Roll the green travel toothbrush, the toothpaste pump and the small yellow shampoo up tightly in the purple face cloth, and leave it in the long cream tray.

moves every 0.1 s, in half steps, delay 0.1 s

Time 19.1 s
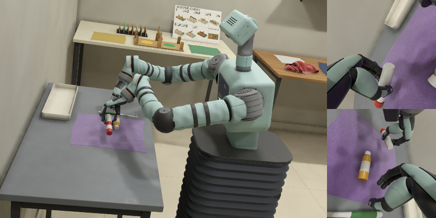C523 R476687685491599512460508409032t512517604i518561605m504561605e533665753 L476688640498594466598508517017t513475604i518446605m504445605e530653589

R496500524493466493500 L539530511470510485500
R496502524495466492500 L531534507479508490500
R494504525495466490500 L520534504487504493500t501492498i499506498m500504499
R494506521493468491500 L512526499
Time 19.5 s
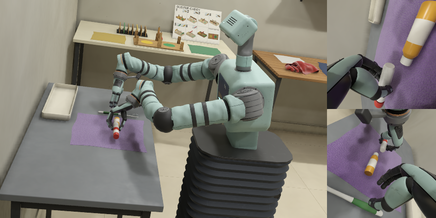C523 R475689691495600506486505401032t512517604i518561605m504561605e533664755 L483695642503586450600501509017t513475604i518446605m504445605e530655595

R495510516493468493500 L506516499t500494499i499504499m500503499
R499508512495474494500 L504508500t500497500i500501500m500501500
R501506508498484496500 L504502498t500500499i501499500m500499500
R502502502500492498500 Lt500500499i501499500m500498500
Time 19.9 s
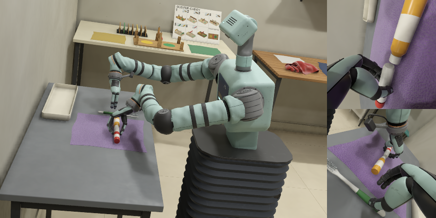C523 R474691694500600500507500400032t512517604i518561605m504561605e531663752 L484699642504585448600500509018t513477605i518446605m504445605e531658596

R502498498500498500500 Lt500501500i500498500m500498500
Lt500502500i500498500m500497500
Lt500506500i500493500m500494500
R504496500 Lt500507500i500492500m500494500
